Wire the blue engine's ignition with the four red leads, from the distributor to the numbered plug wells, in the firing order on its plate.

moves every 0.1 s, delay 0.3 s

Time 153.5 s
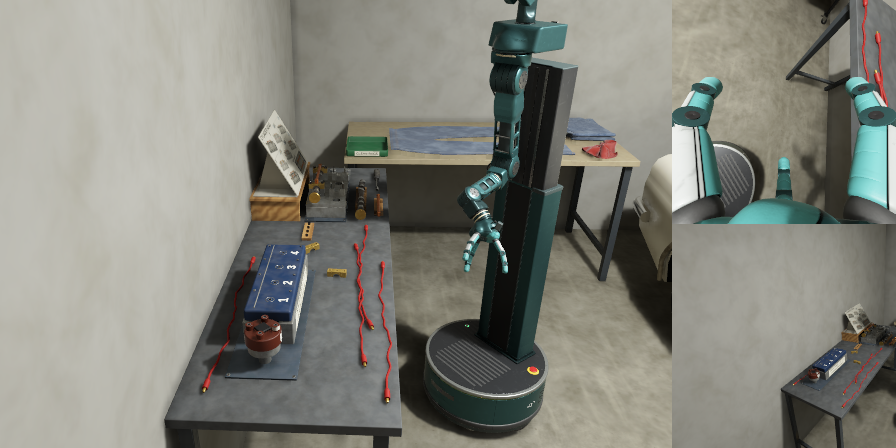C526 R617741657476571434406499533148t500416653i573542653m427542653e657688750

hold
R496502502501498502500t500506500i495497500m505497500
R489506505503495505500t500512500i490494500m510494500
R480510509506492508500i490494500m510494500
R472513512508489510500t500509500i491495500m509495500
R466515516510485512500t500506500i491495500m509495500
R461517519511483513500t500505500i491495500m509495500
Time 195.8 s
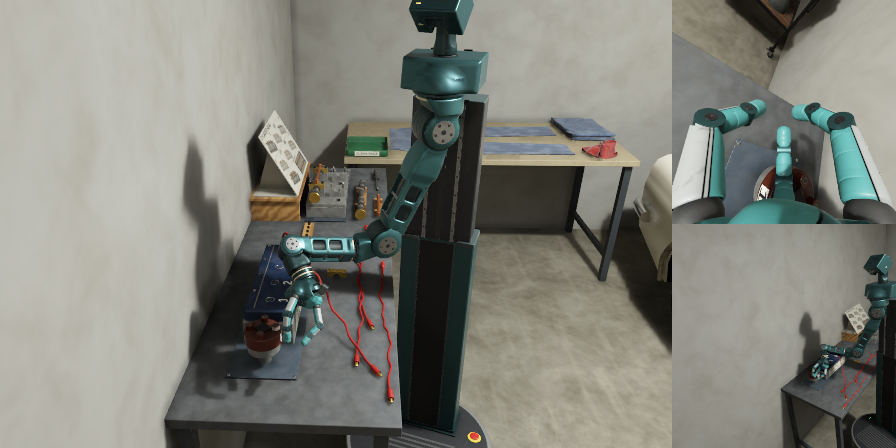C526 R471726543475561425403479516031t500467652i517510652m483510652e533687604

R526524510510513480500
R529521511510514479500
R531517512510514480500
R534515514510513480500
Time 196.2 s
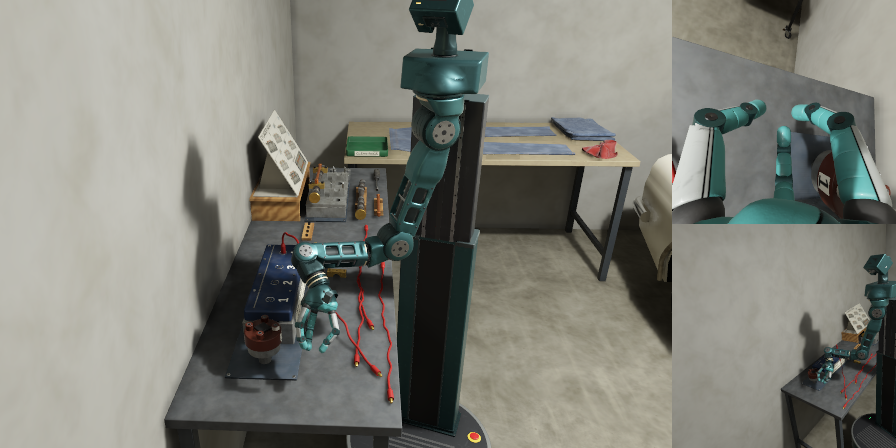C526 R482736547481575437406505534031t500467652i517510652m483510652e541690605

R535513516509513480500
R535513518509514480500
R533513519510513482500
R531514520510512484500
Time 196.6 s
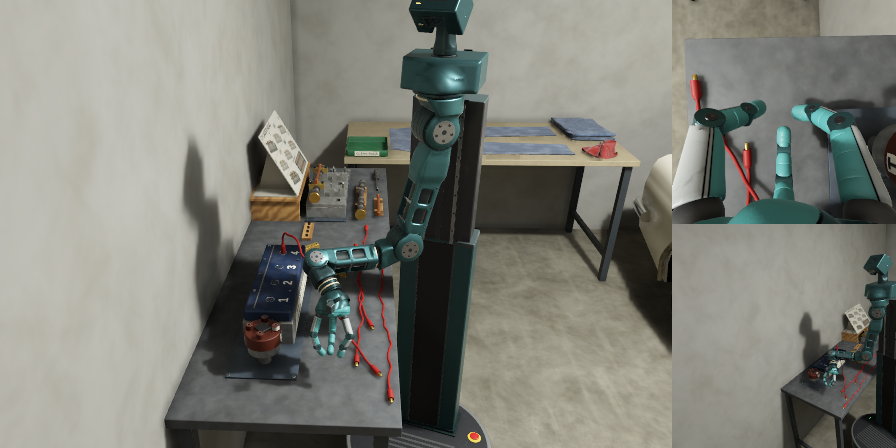C526 R495744552493586450419525554031t500467652i517510652m483510652e548692607

R527514518509510486500
R523513516508508488500
R517509512507506491500
R512506508505505494500
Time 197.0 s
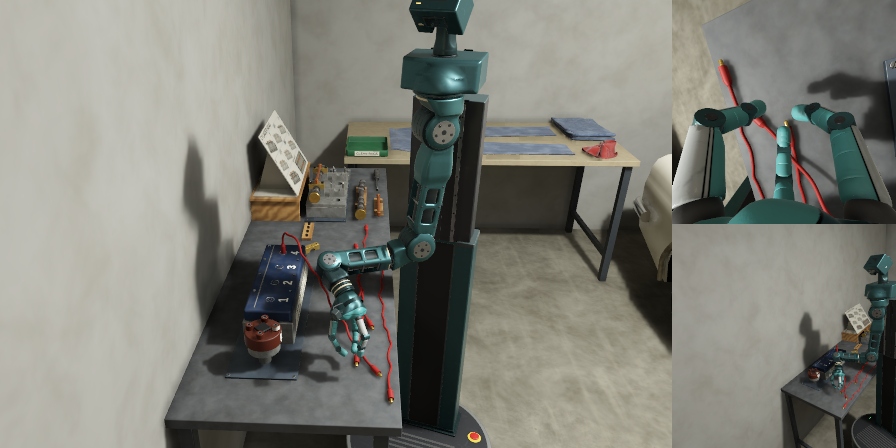C526 R509750559509592461439536571031t500467652i517510652m483510652e557693609

R506503504
hold
R499500500500500500500
hold
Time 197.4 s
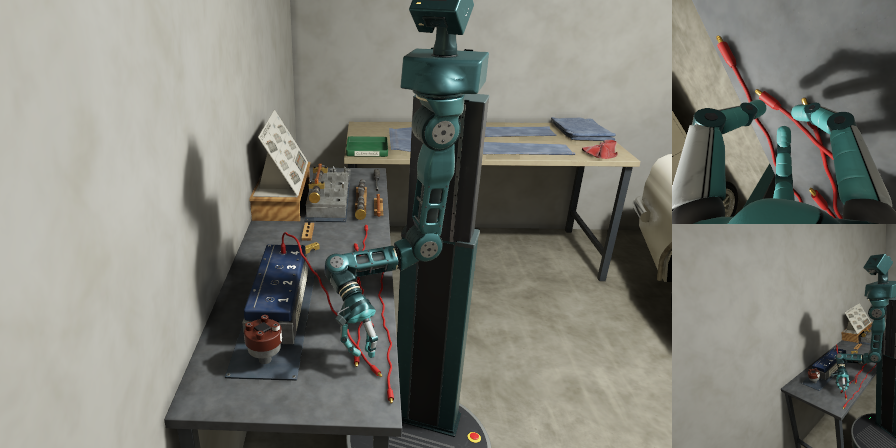C526 R518754564518593468452537579031t500467652i517510652m483510652e562694610

R501501500
R506507498499500499500
R512513495
R511518494
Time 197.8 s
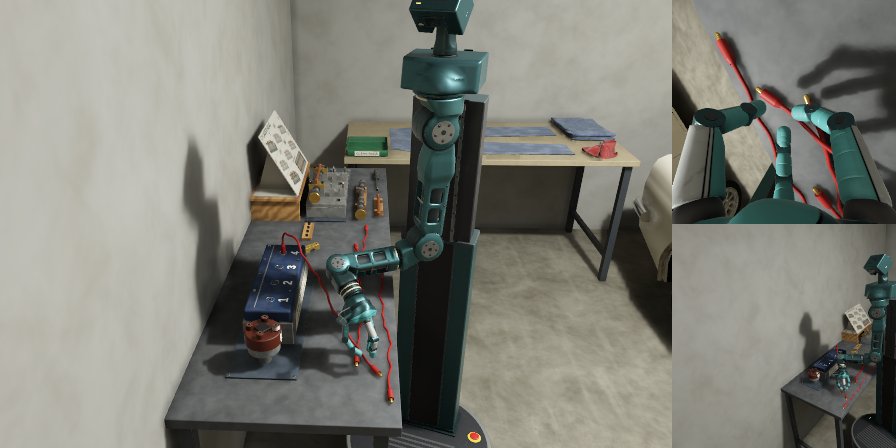C526 R518754565519593468453537580031t500467652i517510652m483510652e562694610

R506519496
R502516497
R501511498
R500507499
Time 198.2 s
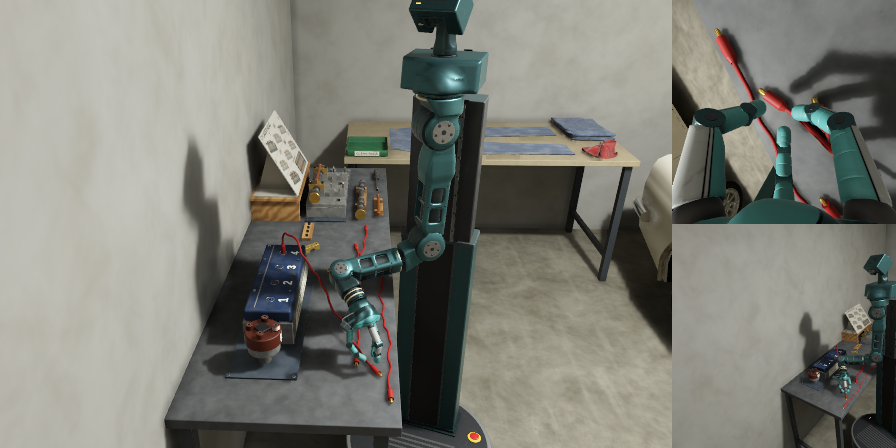C526 R521759563520592467453538580031t500467652i517510652m483510652e563694611

R501506500i501501501
Ri503502502m498501501
Ri505503503m496502502
Ri507504504m495503504
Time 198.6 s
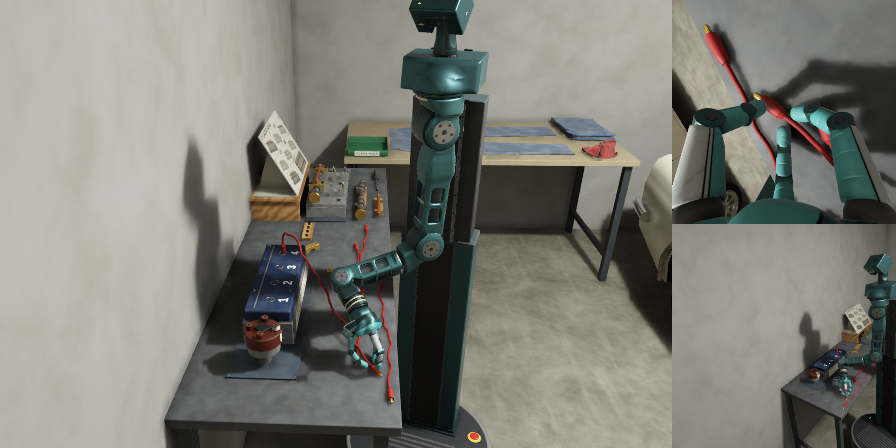C526 R522763562519592467453538579029t500467652i516509651m484509652e562694610

Ri509505505m493504505
R500506500500500499500i494496502m508495501
Ri479488486m521488486
hold
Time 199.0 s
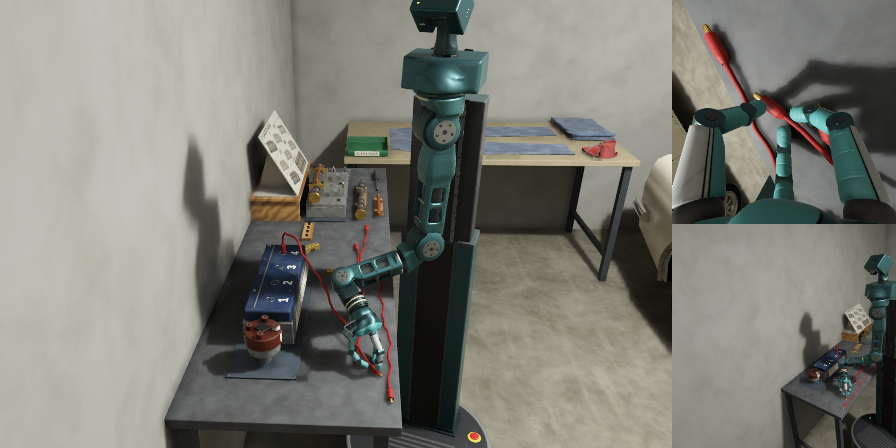C526 R522763562519592467453538579029t500467652i515509652m484509651e562694610

Ri487492489m514491489
Ri483490487m517490488
Rt500504501
Rt500506501
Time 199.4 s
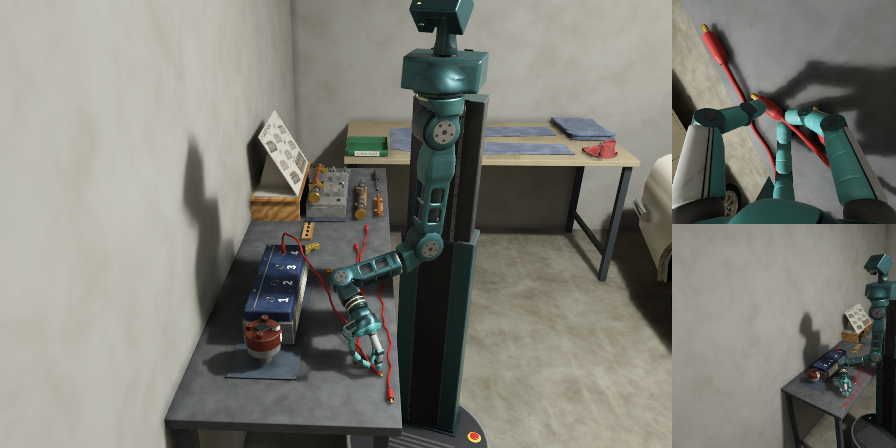C526 R522764562520592467453539579020t500466652i509505650m491505650e562694610

R501503500t500508500
Rt500509499
Rt500510497
Rt500510496
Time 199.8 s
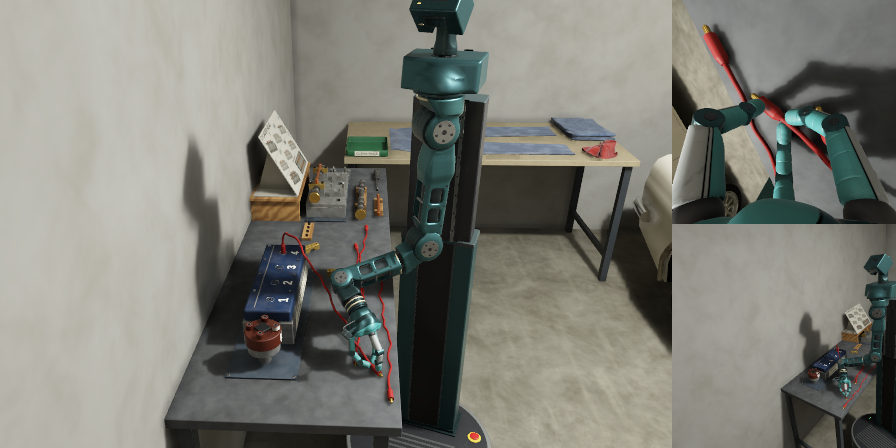C526 R522764562520592466453540579021t500465653i509505649m491505649e561694610

Rt500510495
Rt500509495
Rt500506497
Rt500503499
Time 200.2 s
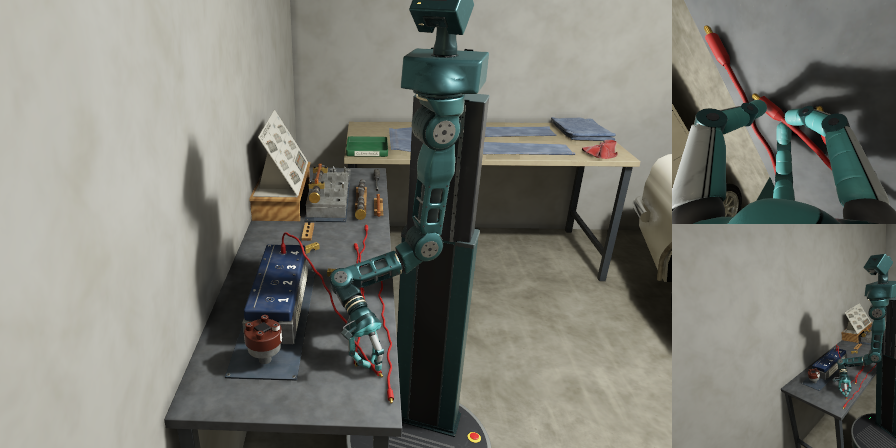C526 R522764562520592465453540579019t500468652i509505649m491505649e561694610

Rt500499503
Rt500495505
R501502500t500492507
R500495499t500489506
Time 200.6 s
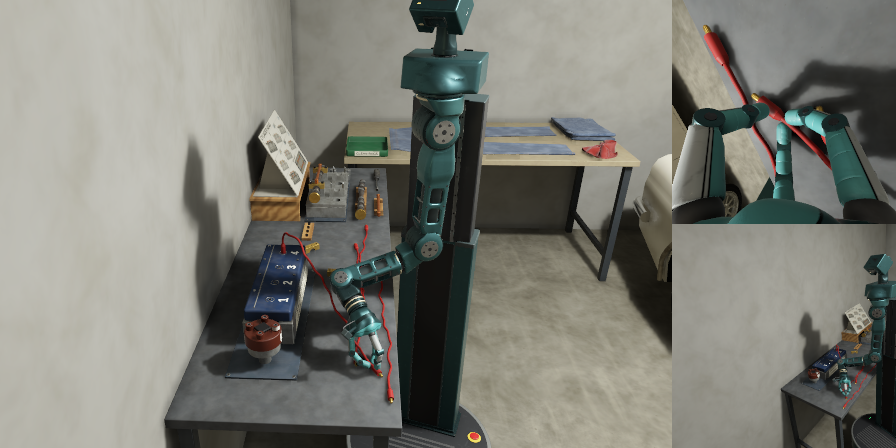C526 R522764562520592466453540579017t500471649i509505649m491505649e561694610

R496484499t500491504
R486471496502499501500t500496499
R476463494503499502500t500504495
R463462493506499505500t500507493
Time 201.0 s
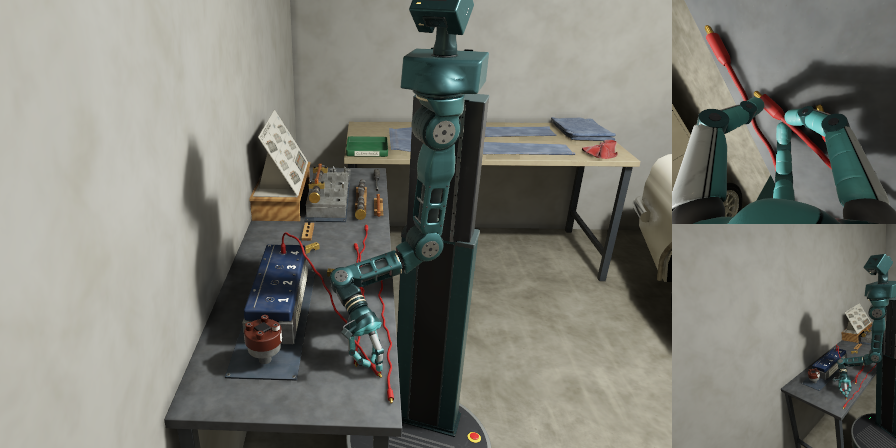C526 R522762562520592466453539579022t500462656i509505649m491505649e562694610

R453466493510499508500t500507496
R448470492514499510500t500503500
R447472492517499512500
R449471493517500512500
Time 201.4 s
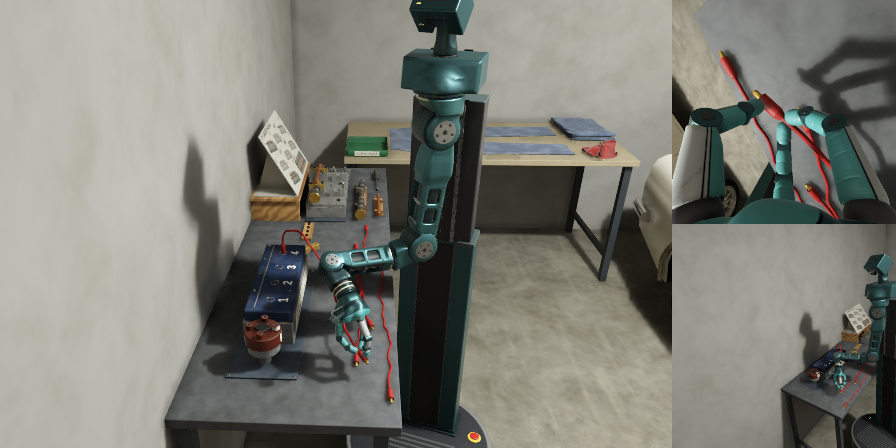C526 R510748561516595473450532581020t500465651i509505649m491505649e557693609

R451468493517502511500
R454465492517504511500
R455463490516507511500
R456463488516509511500
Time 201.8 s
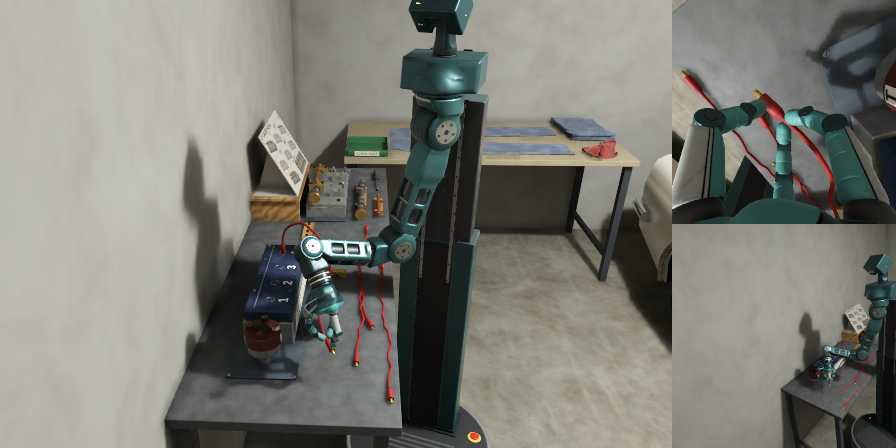C526 R488736559502600496447504585019t500467652i509505649m491505649e541690602

R457465489517510510500
R458468493520509509500
R458472499521507508500
R457482508521502508500
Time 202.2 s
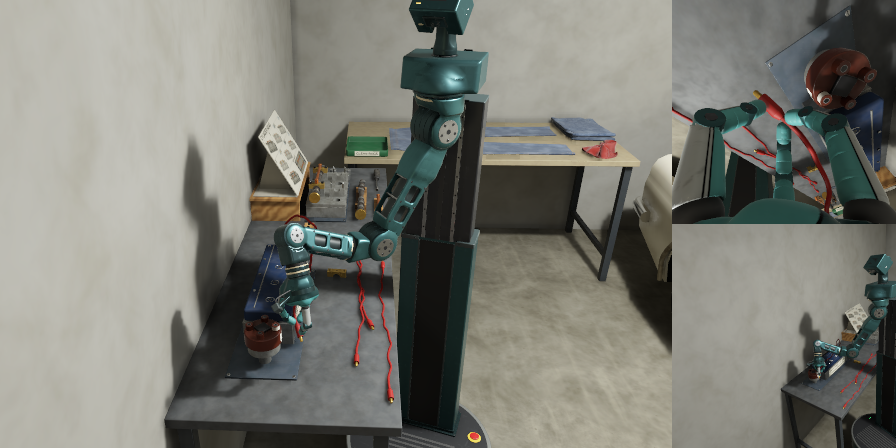C526 R469722556489597520457477587019t500467652i509505649m491505649e526682591

R457493515518495508500
R463503518514490507500t500501500
R471509518510488506500
R479511515506490505500t500502500
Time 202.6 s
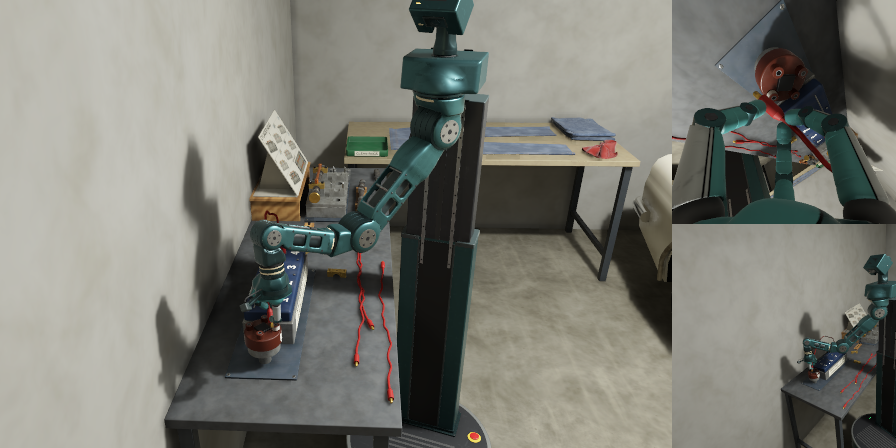C526 R450712560480584551466446577019t500467652i509505649m491505649e511666578

R486509510504492504500
R492505505502495502500t500501499
hold
Rt500499499
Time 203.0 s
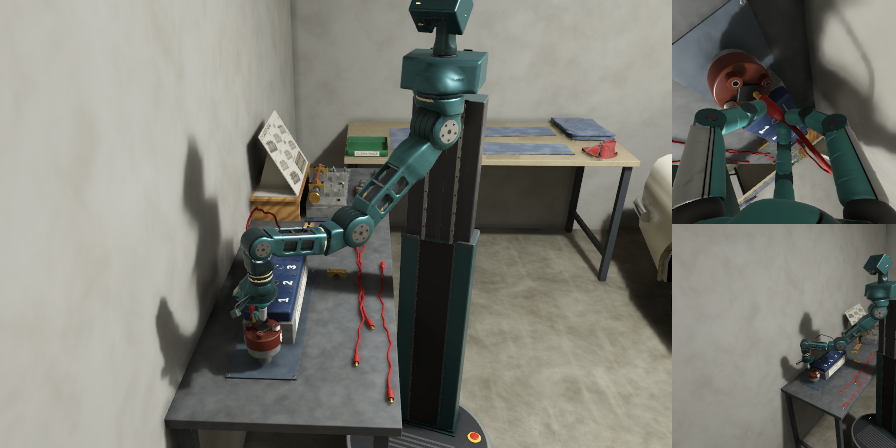C526 R440715566469577556461436566019t500468652i509505649m491505649e509664578

hold
Rt500498501
hold
Rt500499502
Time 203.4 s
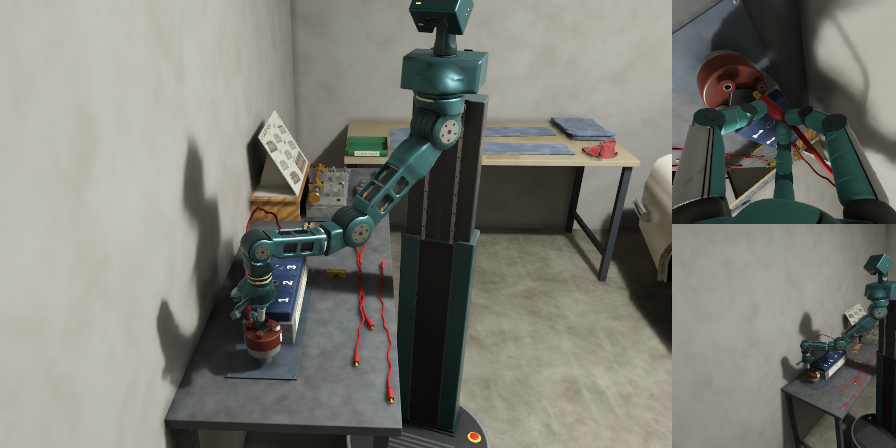C526 R439716566466576556460435564019t500468651i509505649m491505649e508664579

Rt500501501
Rt500519500
Rt500517502
Rt500515503
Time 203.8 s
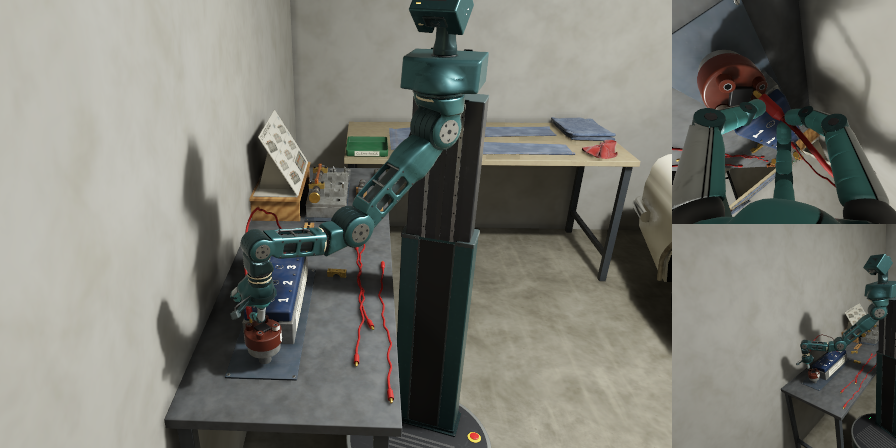C526 R439716567466576556460435564020t500466653i509505649m491505649e508664579

Rt500519499
Rt500525493
Rt500526486m516491489
Rt500510491i482489487
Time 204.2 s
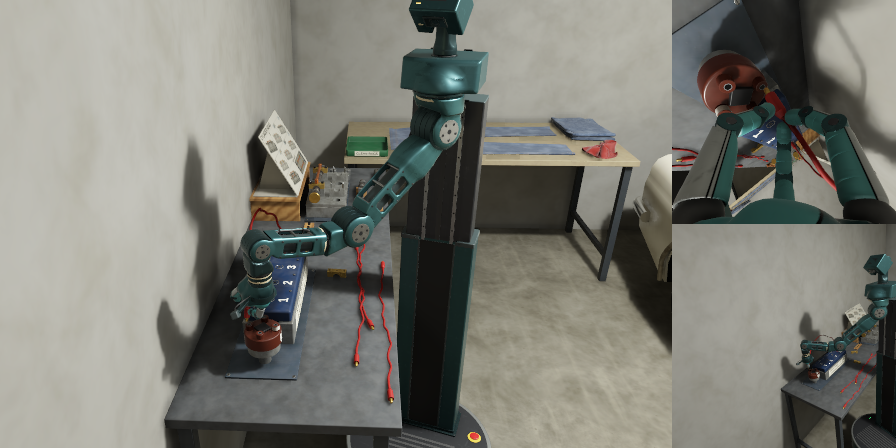C526 R439716567466576556460435564010t500480657i509505649m491505649e508665579

Rt500492496i480489486
Rt500487497
Rt500485497
Rt500493502i481489486
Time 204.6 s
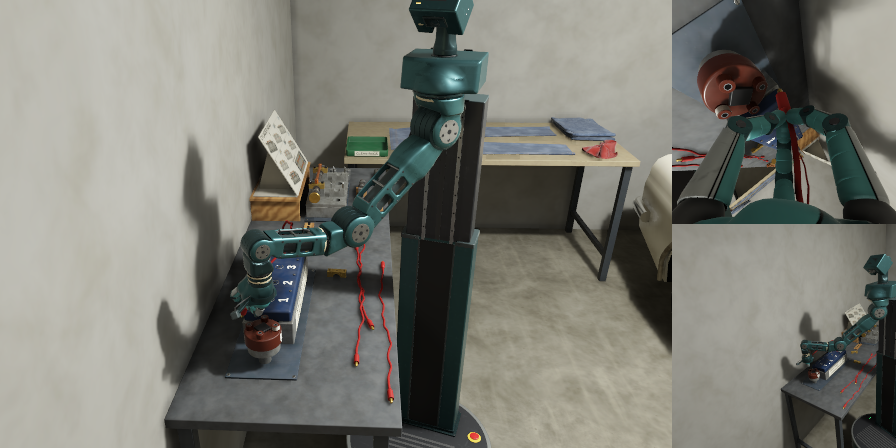C526 R439716567466576556460435564001t500493651i511506650m494504648e508665579

Rt500500504
Rt500504504
hold
Rt500503500
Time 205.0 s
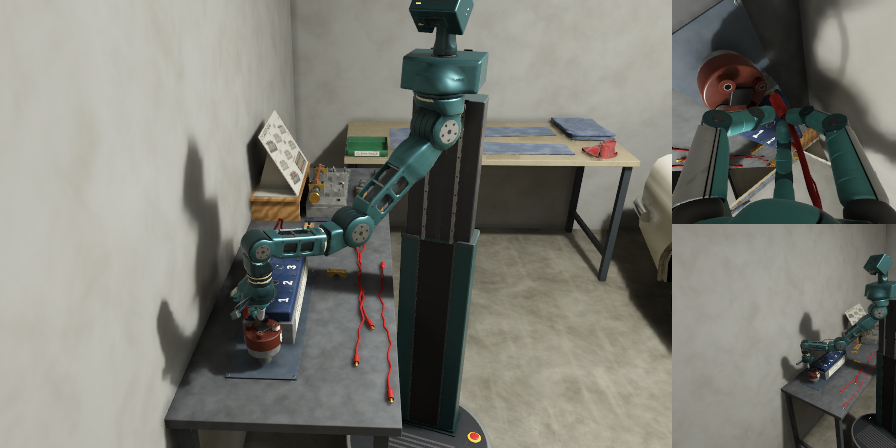C526 R439716567466576556460435564010t500479650i510506649m494504647e508665579

hold
hold
hold
hold
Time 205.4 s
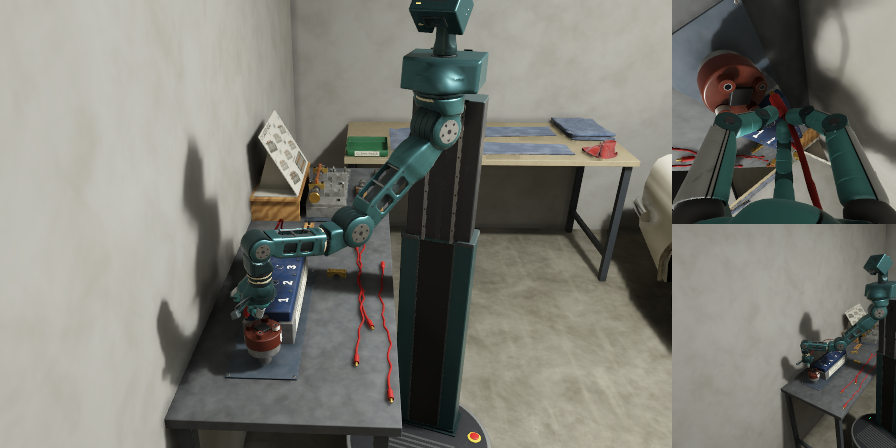C526 R439716567466576556460435564006t500484652i510506649m494504647e508665579

hold
hold
hold
R499502503498500496500
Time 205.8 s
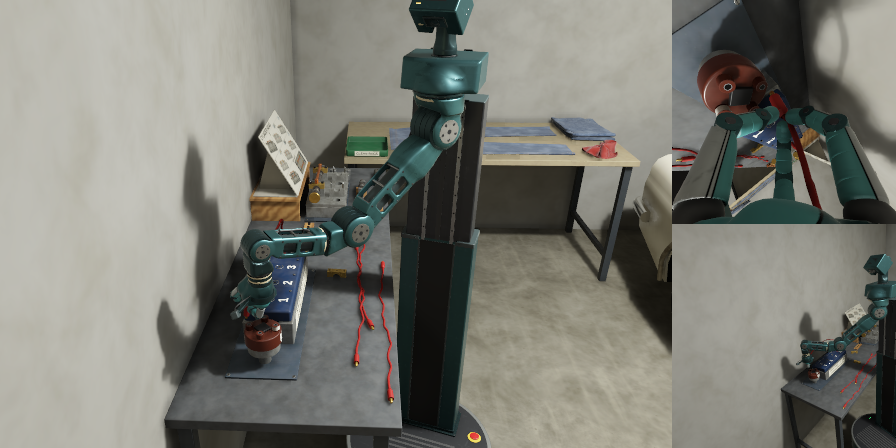C526 R439716567466576556460435564006t500484652i510506649m494504647e508665579

R498505506495500492500
R497506507492500490500
R497507506492500490500
R498507504495500493500
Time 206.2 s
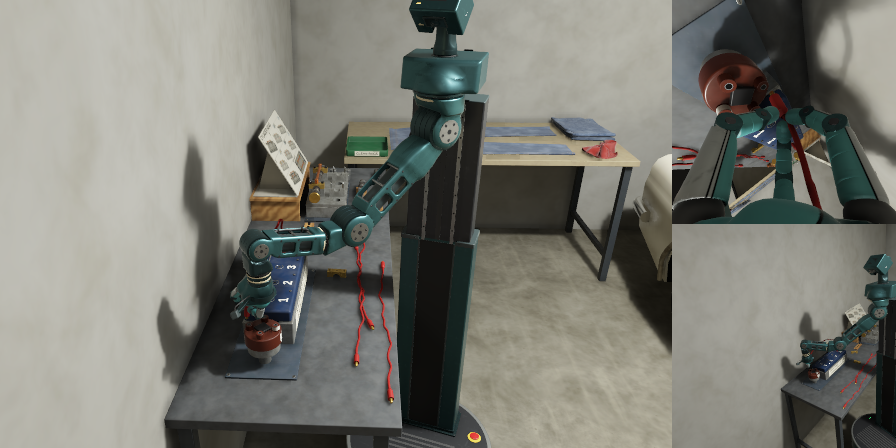C526 R439716567469578554457437565006t500484652i510506649m494504647e508664579

R500507502
R501508500
R501509500
R500510500
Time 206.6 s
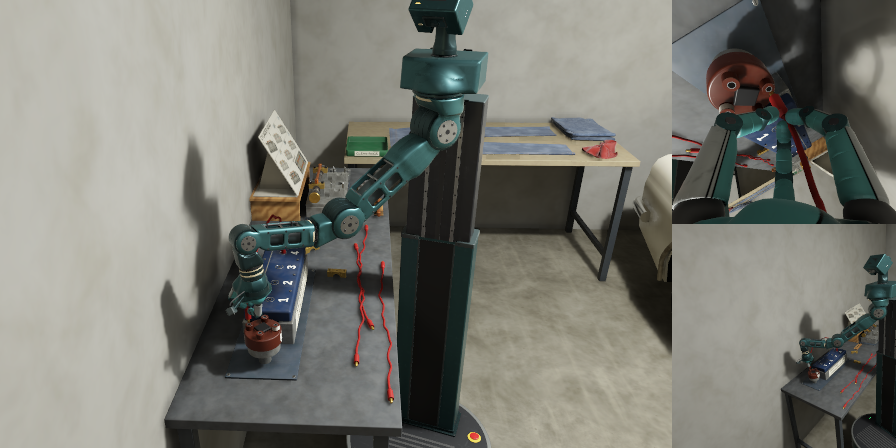C526 R438719569478586547451449571006t500484652i510506649m494504647e503660582

R500511500
R500514501
R500516501i481489486
R501518501m514492490
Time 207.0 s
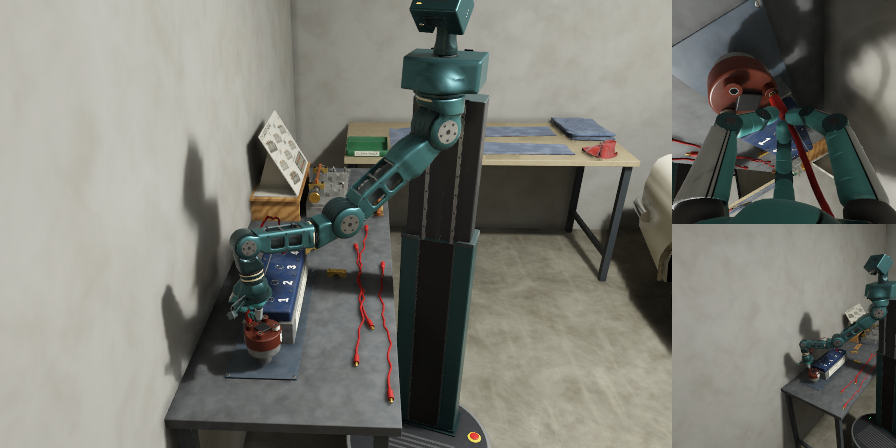C526 R438722569477585547451448571006t500484652i510506649m494503647e502660582

R502520502i480489486m515491489
R501517501m517490487
R501516501
R501510501t500501500
